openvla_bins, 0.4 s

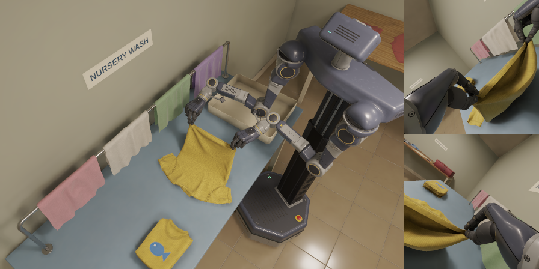R -59 -65 1585, -33 84 42, -50 22 -84, 0, tips 16 36 125, 24 48 125, 8 49 126, -10 43 56, -22 42 51. L 161 61 1494, -49 70 52, 75 2 67, 0, tips 15 -36 125, 24 -48 125, 7 -51 126, -11 -43 56, -22 -42 51. Base. Camera 2218, 3 -61 -79

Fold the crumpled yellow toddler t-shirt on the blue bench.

140 135 164 124 126 130 0 128 128 128 128 128 128 128 128 128 128 128 128 128 128 128 139 134 164 127 125 130 0 128 128 128 128 128 128 128 128 128 128 128 128 128 128 128 128 128 128
